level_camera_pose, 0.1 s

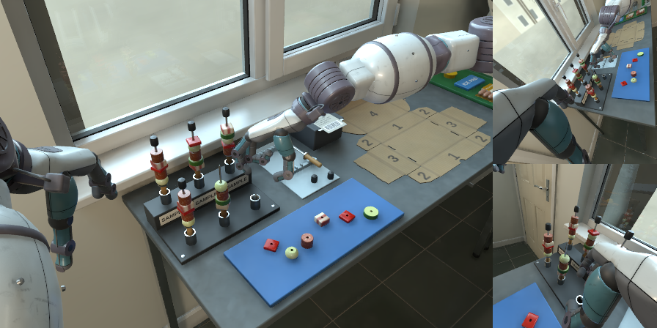R 17 633 747, -13 94 -31, -93 0 37, 33, tips 24 21 137, 24 95 138, 9 54 92. L -256 459 445, 0 100 0, -15 0 -99, 119, tips 22 14 152, 30 -130 154, 6 -130 154. Base. Camera 1576, -2 62 78, 100 3 0
R504658437487594469407500537033t500500500i500500500m500500500 L436615361500600500485500401119t500500500i500500500m500500500 B500500500

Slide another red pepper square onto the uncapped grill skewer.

R516663436485594469411500546033i500500499
